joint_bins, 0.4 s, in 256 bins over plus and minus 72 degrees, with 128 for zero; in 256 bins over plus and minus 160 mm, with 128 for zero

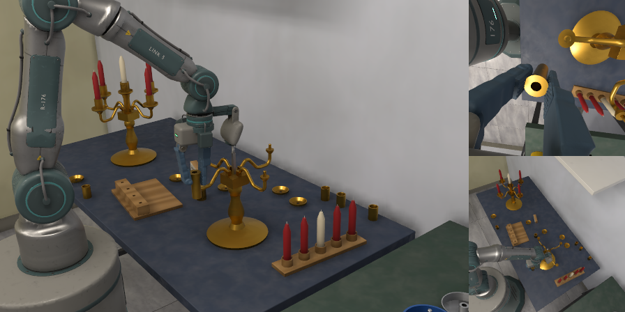R joints 16 6 125 0 53 89, 389 -103 249, -7 1 -100, 96 -26 -7, 24. Torso joints 125. Base. Camera -338 -1149 841, 58 72 -39, 77 -64 -5

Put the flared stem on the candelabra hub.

120 133 99 129 152 136 1 128 128 128 128
